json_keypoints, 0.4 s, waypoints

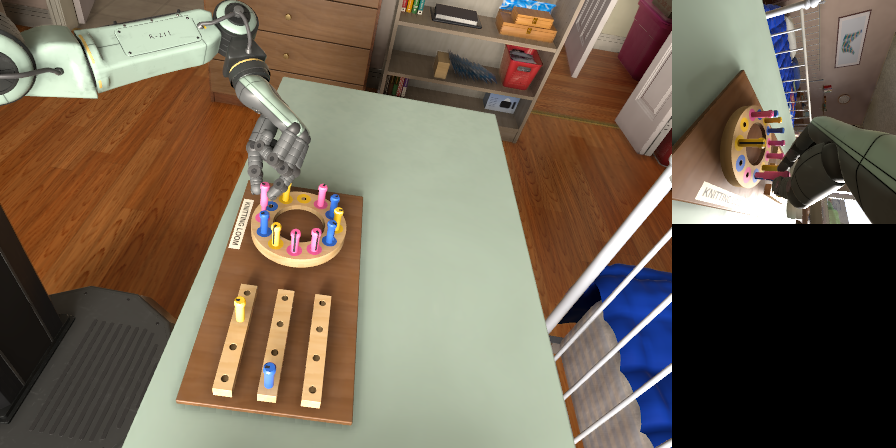R 452 84 95, -11 -71 -70, 96 -25 10, 0, tips 20 44 148, 21 70 150, 8 54 76, -13 51 67. Camera 573 -467 582, 0 71 -70, 98 13 13
{"arm": {"points": [464.8, 168.9, 178.5, 442.2, 86.4, 93.7, 461.5, 81.4, 95.8], "thumb": [19.8, 44.0, 148.0], "index": [21.4, 70.3, 149.8], "middle": [8.0, 54.5, 75.7], "ring": [-13.5, 50.9, 67.1]}}

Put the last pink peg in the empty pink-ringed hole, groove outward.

{"arm": {"points": [464.6, 167.9, 168.0, 442.3, 86.2, 82.3, 461.9, 81.3, 84.3], "thumb": [20.6, 52.8, 145.4], "index": [23.3, 62.4, 147.2], "middle": [8.0, 54.5, 75.5], "ring": [-13.5, 51.0, 67.1]}}
